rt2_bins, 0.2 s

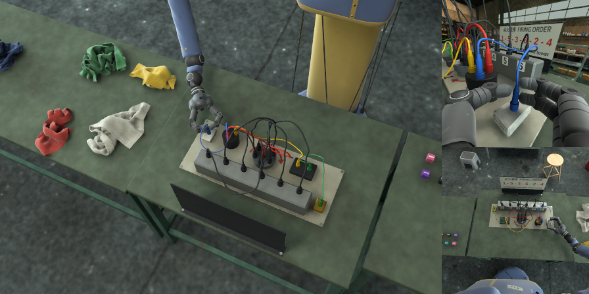R 689 -383 936, 77 63 -12, 63 -77 4, 11, tips 0 -17 158, 15 16 160, -15 17 160. Base. Camera 1499 220 2623, -39 -27 -88, -41 91 -9

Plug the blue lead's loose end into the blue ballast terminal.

0 121 122 131 128 128 128 227 128 128 128 128 128 128 128 129 128 128 128 128
